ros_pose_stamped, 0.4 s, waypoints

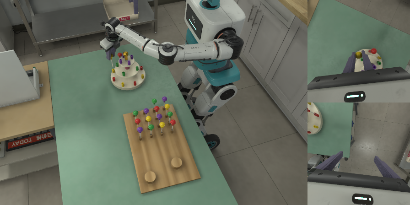R 370 -420 231, 0 0 -100, 0 -100 0, 128. L 590 -91 151, 12 -27 -95, -83 -55 5, 25. Base. Camera 676 1048 1148, -18 -59 -79, -96 29 0
right_pose: {position: {x: 0.3704, y: -0.4200, z: 0.2310}, orientation: {x: 1.000, y: 0.000, z: 0.000, w: 0.000}}
right_gripper: {position: 0.1280}
left_pose: {position: {x: 0.5904, y: -0.0908, z: 0.1513}, orientation: {x: 0.873, y: -0.464, z: 0.120, w: 0.093}}
left_gripper: {position: 0.0249}
base: {forward: 0.0000, left: 0.0000, turn_left: 0.000}

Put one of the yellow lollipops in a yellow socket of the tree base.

right_pose: {position: {x: 0.3701, y: -0.4202, z: 0.2318}, orientation: {x: 1.000, y: 0.000, z: 0.000, w: 0.000}}
left_pose: {position: {x: 0.5901, y: -0.0912, z: 0.1352}, orientation: {x: 0.873, y: -0.462, z: 0.122, w: 0.093}}
left_gripper: {position: 0.0189}
